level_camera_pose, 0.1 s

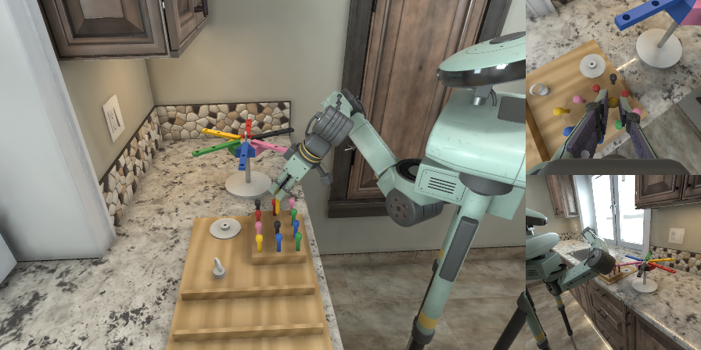R 36 494 734, -45 85 27, 52 0 86, 17. Base. Camera 654, -1 52 85, 100 2 0
R509623434455585527552500586017 B500500500

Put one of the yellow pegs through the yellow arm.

R509614441454584527552501585012
